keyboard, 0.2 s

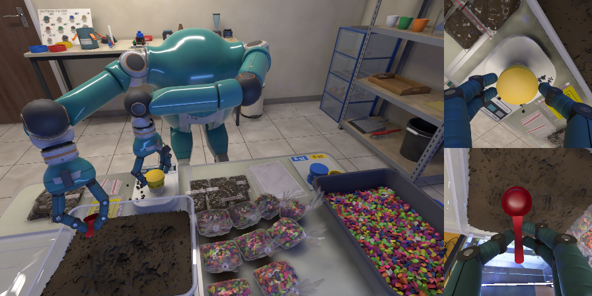R -288 416 323, 21 92 -33, 86 -2 50, 8, tips 0 -13 144, 12 13 146, -12 13 146. L -214 474 551, 0 100 -1, -57 -1 -82, 59, tips 0 39 146, 12 -37 146, -12 -38 147. Base. Camera 576, 0 56 83, 100 1 0

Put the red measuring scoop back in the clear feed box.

R> x8 L> r1 q1 z2
